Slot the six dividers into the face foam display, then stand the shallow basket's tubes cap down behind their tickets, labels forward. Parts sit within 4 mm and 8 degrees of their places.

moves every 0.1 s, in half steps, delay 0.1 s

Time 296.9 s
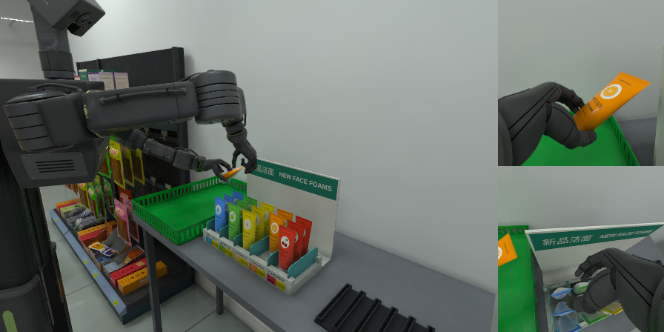C517 R493570478465590526593536502032t512517605i520562605m505562605r491534556l482532550e485509388 L478594524570571498461535415033t513484604i519437605m505440605r492465548l482466543e372558539

R449478591503542524500e464494601 L459482437481492460500
R453478582502538521500e462494590 L462484439482494463500
R462482569501532516500 L466486447486496468500
R474486545502522511500 L476490461490496476500e480530476
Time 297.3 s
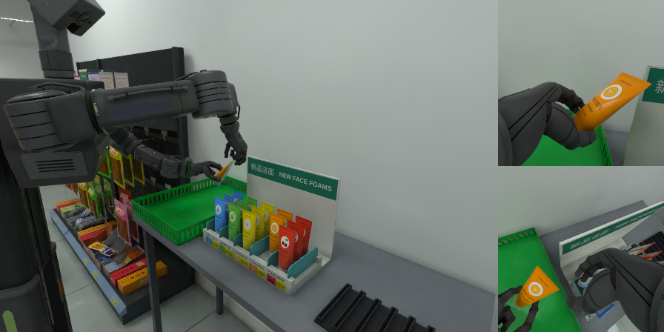C517 R485566494461585535586548480032t512517605i520562605m505562605r491534556l482532550e479508405 L471591514585553494473533410033t512484604i519438605m505440605r492465547l482465543e367563535

R484492523
R494496505 L495498489
L499500494498500499500
hold
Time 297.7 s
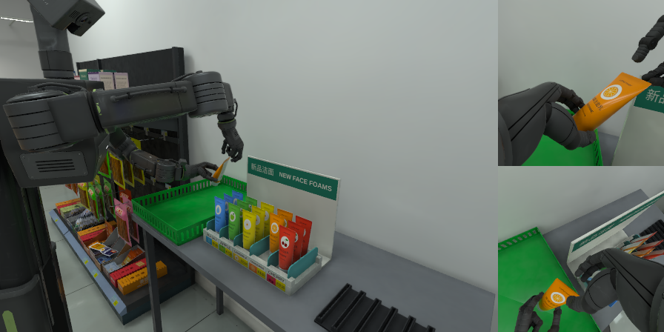C517 R482565499460583539582551475032t512517605i520562605m505562605r491534556l482532550e476508412 L469590510589546494477532408033t512484604i519438605m505440605r492465547l482465543e364566532

hold
hold
hold
R499498494 L498498496
R502498494 L499498494
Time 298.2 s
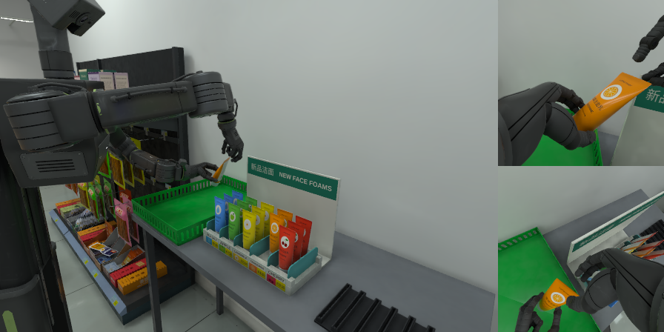C517 R482565499460583539582551475032t512517605i520562605m505562605r491534556l482532550e476508412 L469590510589546493477532408033t512484604i519438605m505440605r492465547l482465543e364566532

hold
hold
hold
R491512506493502503500t500504500i500498500m500497500
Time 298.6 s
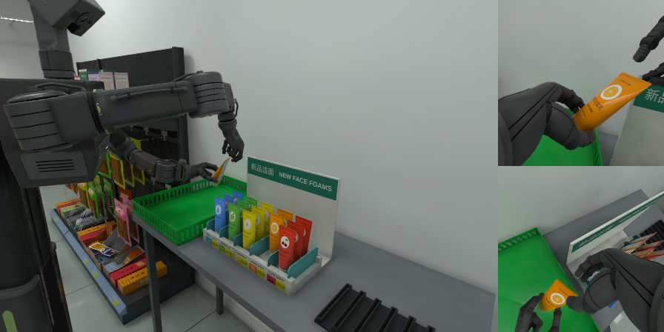C517 R483565498460583539582551475032t512517605i520562605m505562605r491534556l482532550e476508411 L469590510589546493477532408033t512484604i519438605m505440605r492465547l482465543e364567532

R485524514488502506500t500506500i500496500m500495500
R480534518488502506500i500496500m500495500 Lt503479495m500510496r500499500
R481534516t500505500i500496500m500495500
R486524510t500504500i500496500m500495500
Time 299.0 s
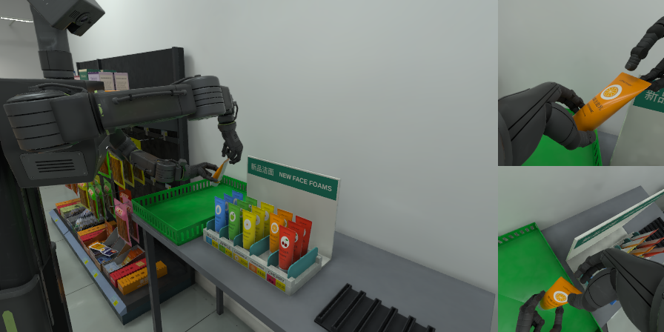C517 R481569501458584535580552471024t513522605i520559605m505558605r491534556l482532550e473511416 L469590510589546493477532408033t512484604i519438605m505440605r492464547l482465543e364567532

Rt500504500i500496500m500495500
Rt500504500i500496500m500495500
Rt500505500i500496500m500495500
Rt500505500i500496500m500495500
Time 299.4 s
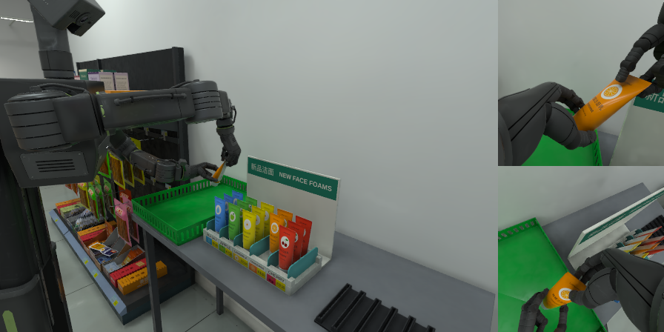C517 R480572502458584534580552471014t513527605i520554605m505552605r491534556l482532550e472513418 L469590510589546493477532408033t513484604i519438605m506440605r492464547l482465543e364567532

Rt500505500i500496500m500494500
Rt500500499i500495500m500499499
Rt500500499i500495500m500500499
Ri500495500
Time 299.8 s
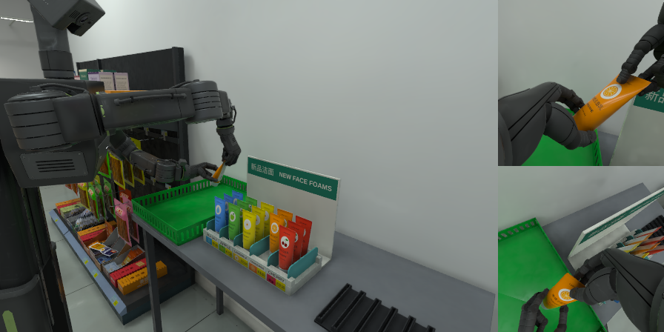C517 R479572502458584534580552471007t513529605i520548605m505548606r491534556l482532550e472513418 L469590510589546493477532408033t513484604i519438605m506440605r492464547l482465543e364567532

Rt500503499i499499499m500498499
Rt501509498i499498499m500496499r500500499l500501499 Lt500489498i500506499m499505498
Rt501515496i498496498m499493498r500500497l501500498 L497496498t500501500i500500501m500500501e495504497
Rt502515495i499494498m499493497 Li500499500m500499500e490508493
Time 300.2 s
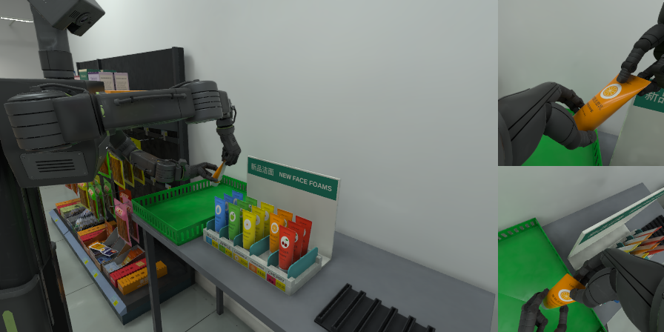C517 R480572502458584534580552471006t513529604i520547605m506547605r491534555l482533550e472513418 L469590510589546493477532408033t513484604i519438605m506440605r492464547l482465543e364567532

Ri499493497m499492496l501500498 L495496497t500501500i500498500m500498500
Ri499492497r500500498l500500498 L487494498t500501500m500498500
Rt501513495r500500498l500500498 L476486500t500502500i500497500m500497500e476492500
R500496493500498500500t501514495r500500498l500500498 L467480509504500505500t500504500i500497500m500497500e467482506
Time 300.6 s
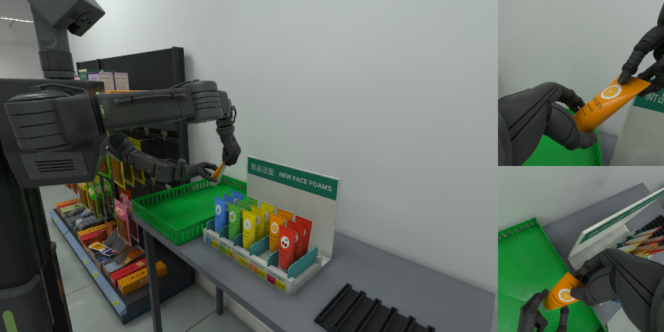C517 R479572502458584534580552471004t513531604i520547605m505547605r492534553l483533547e472513418 L469590510589546493477532408037t513487604i520436606m506438605r492464547l482465543e362567531

R501492484499496497500 L470476523508502513500t500503500m500497500r500500501l500500501e467466519
R506484467500488493500m500493497r500500498l500501498 L487478537513504524500t500501500m500497500r500502502l500501503
R514476449501480488500 L516486547514506532500r500501502l500501502
R521466427499472484500e531452434 L539496552518508537500t500499500r500502505l501501504
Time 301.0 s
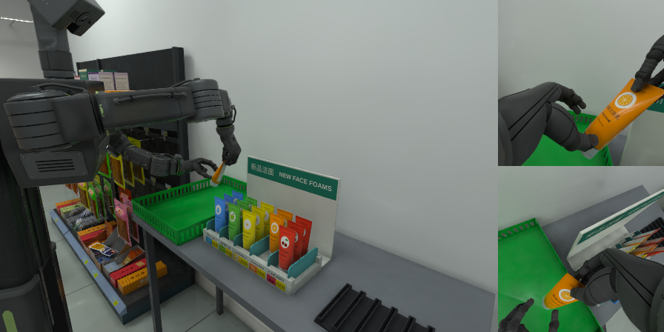C517 R480571500458585533582551473004t513530604i520547605m505547605r492533550l482533545e473512416 L464587514585552494474533409044t513490604i520433606m506434605r492464548l482465544e357562534

R528458410498466482500i498494498r500501498l500501499e530432418 L550500554519508540500l500500503
R529452398498460479500e527430405 L550502557519508540500l500500503
R530450394499458477500e525442398 L550500557519506540500r500500502
R528450393497458476500e520454390 L550502557519506540500r500500503l501501502
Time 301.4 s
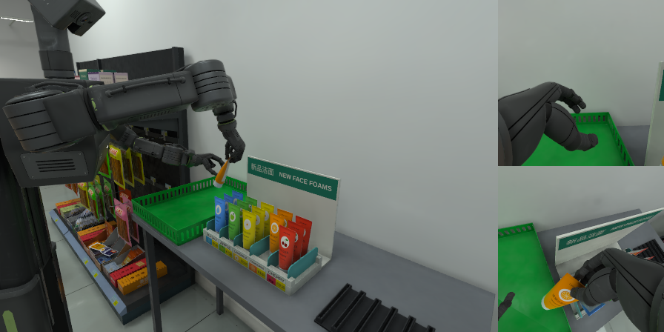C517 R485565486462589525590541489004t513531604i520547605m505547605r492534548l482534544e479502402 L471587523571570497462535415043t513489604i520433606m506433605r492466553l482466548e364557538

R530450394496458478500e515462391 L553502557520508541500l501501502
R530450394496458478500e508468386 L548502553518508537500l500500501
R530450394498458479500e502472385 L542502544517506531500l500500501
R528450393499458477500 L530500531511504522500
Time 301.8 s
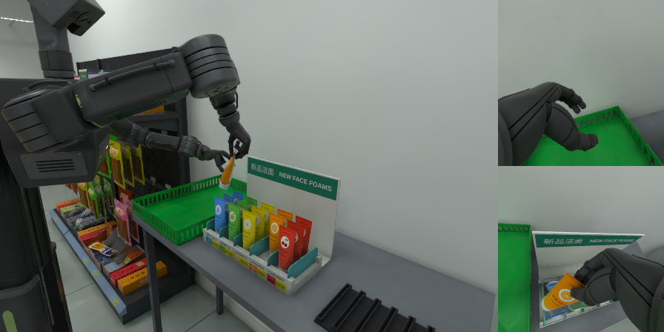C517 R490556468470594516595528512004t513531604i519547605m505547605r492534548l482534543e482494383 L480589534552585503450533420043t513489604i520433606m506433605r492466556l482467550e373555540

R528450393497458476500
R528450393497458476500
R528450393497458476500
R528450393499458477500
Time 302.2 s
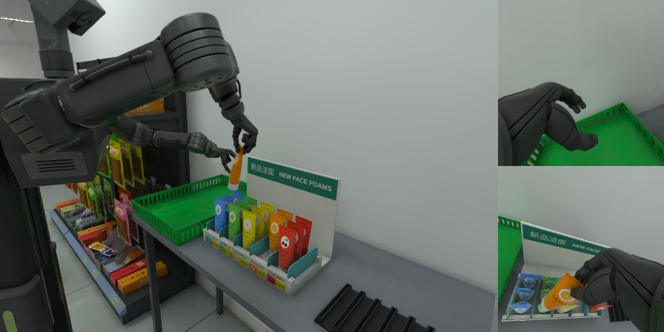C517 R496548450481598509592515536004t513531604i519547605m505547605r492534548l482534543e481491362 L483589538544590506445532423043t513489604i520433606m506433605r492466556l482467550e378554540

R530452394498458479500 L498498499
R529460398496460478500
R530472404496460478500
R527496419496466481500
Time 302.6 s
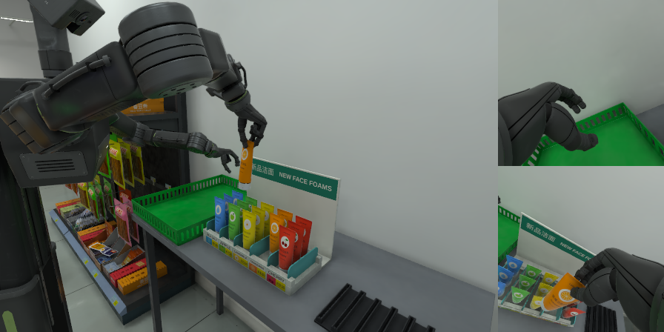C517 R502540432493600505582503558004t513531604i519547605m505547605r492534548l482534543e475494341 L483589538544590506445532423043t513489604i520433606m506433605r492466556l482467550e378554540

R525524439499472484500
R523554467500482490500
R520578492
R517592507e515528510
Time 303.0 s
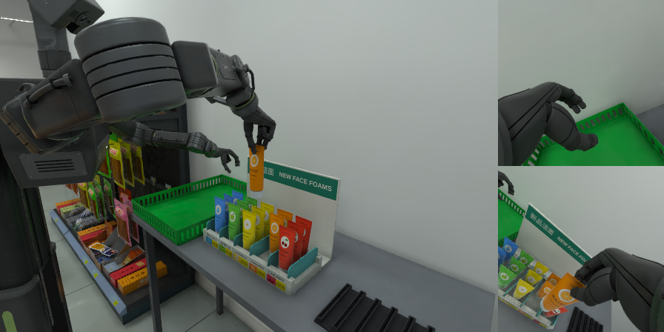C517 R508544420503600504569496572004t513531604i519547605m505547605r492534548l482534543e471502329 L483589538544590506445532423043t513489604i520433606m506433605r492466556l482467550e378554540

R512598514
R511598515
R511598515
R511596515
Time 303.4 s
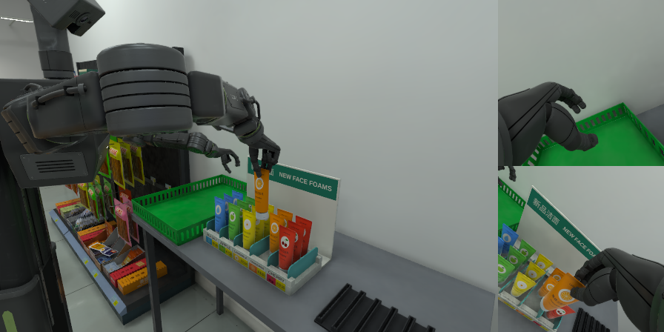C517 R511559422503600503569496572004t513531604i519547605m505547605r492534548l482534543e473506331 L483589538544590506445532423043t513489604i520433606m506433605r492466556l482467550e378555540

R512598514
R512594514t500513496m499492496r500501499l500501499e521536529
R511586512
R508570510
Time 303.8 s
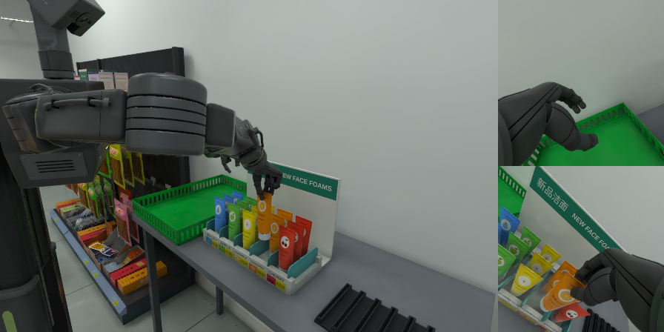C517 R513576425503600503569496572004t512531604i519547605m505547605r492535548l482535543e477513336 L483589538544590506445532423043t513489604i520433606m506433605r492466556l482467550e378555540

R504550508
R502530504
hold
hold
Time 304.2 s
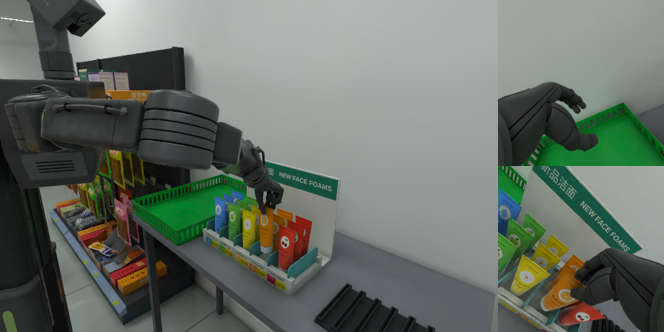C517 R515587427503600503569496572004t512530605i519547605m505546605r492535547l482535542e479518340 L483589538544590506445532423043t513489604i520433606m506433605r492466556l482467550e378555540

hold
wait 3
R499498502 L497500501
hold
hold
